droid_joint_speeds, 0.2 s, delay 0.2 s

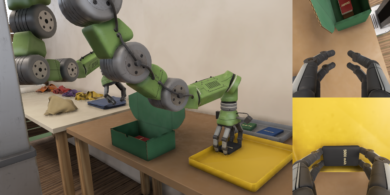R joints 5 28 14 54 39 -117 -145, 605 -247 19, 0 0 -100, -100 3 0, 88, tips 18 -52 147, 18 52 147, -18 52 147, -18 -53 147. L joints 27 -19 91 33 75 -140 13, 478 309 165, 9 -33 -94, -93 30 -20, 30, tips 18 23 147, 18 -23 147, -18 -23 146, -18 23 147. Torso joints 745. Base. Camera -195 -676 406, 65 73 -20, 74 -67 -7

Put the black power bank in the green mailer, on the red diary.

[0.00, -0.99, 1.06, 0.54, 0.77, -1.11, 1.69, 0.42, 0.000, 0.000, 0.000, 0.000, 0.000, 0.000, 0.000, 0.000, 0.000, 0.000, 0.000, 0.000, 0.00, -0.01, 0.01, 0.00, 0.00, 0.00, 0.00, 0.76, 0.000, 0.000, 0.000, 0.000, 0.000, 0.000, 0.000, 0.000, 0.000, 0.000, 0.000, 0.000, 0.000, 0.000, 0.000, 0.00]
